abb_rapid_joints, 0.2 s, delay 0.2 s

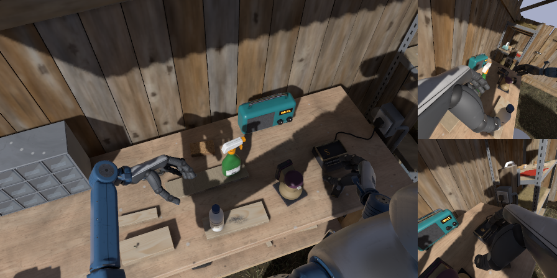R joints -14 44 -40 135 -35 -78 140, 508 -241 1037, 67 33 -66, 44 -90 0, 89, tips 22 14 177, 29 124 179, 5 125 178, -18 126 173, -39 129 154. L joints 19 51 -17 87 113 -85 -17, 584 344 1135, -55 -57 -61, -73 69 1, 88, tips 21 -11 177, 30 -121 179, 5 -121 178, -18 -122 173, -39 -125 155. Torso joints 639. Camera 28 376 2219, 55 -14 -83, -31 -95 -5
T_ROB_R: MoveAbsJ [-13.8,44.3,-39.5,135.4,-34.7,-78.3,140.2], vmax, fine, tool0;
T_ROB_R: g_MoveTo 88.9;
T_ROB_R: Set_thumb [21.6,14.3,176.9];
T_ROB_R: Set_index [29.5,123.8,178.5];
T_ROB_R: Set_middle [5.4,125.1,178.0];
T_ROB_R: Set_ring [-18.0,126.1,172.9];
T_ROB_R: Set_little [-39.1,129.1,154.3];
T_ROB_L: MoveAbsJ [19.3,51.1,-17.1,86.8,113.3,-84.8,-17.3], vmax, fine, tool0;
T_ROB_L: g_MoveTo 88.3;
T_ROB_L: Set_thumb [21.4,-11.3,176.8];
T_ROB_L: Set_index [29.8,-120.7,178.6];
T_ROB_L: Set_middle [5.4,-121.1,178.3];
T_ROB_L: Set_ring [-17.6,-122.2,172.7];
T_ROB_L: Set_little [-39.0,-125.4,155.1];
Set_torso [638.9];

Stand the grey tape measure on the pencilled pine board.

T_ROB_R: MoveAbsJ [-21.0,58.2,-37.6,134.3,-30.4,-67.5,144.1], vmax, fine, tool0;
T_ROB_R: g_MoveTo 96.9;
T_ROB_R: Set_thumb [21.6,7.3,176.9];
T_ROB_R: Set_index [29.5,125.8,178.5];
T_ROB_R: Set_middle [5.4,125.3,177.9];
T_ROB_R: Set_ring [-18.1,125.8,172.9];
T_ROB_R: Set_little [-39.1,129.7,154.3];
T_ROB_L: MoveAbsJ [19.3,51.1,-17.2,86.7,113.3,-84.9,-17.4], vmax, fine, tool0;
T_ROB_L: g_MoveTo 88.7;
T_ROB_L: Set_thumb [21.6,-11.5,176.8];
T_ROB_L: Set_index [29.7,-120.9,178.6];
T_ROB_L: Set_ring [-17.6,-121.5,172.7];
T_ROB_L: Set_little [-38.9,-125.4,155.1];
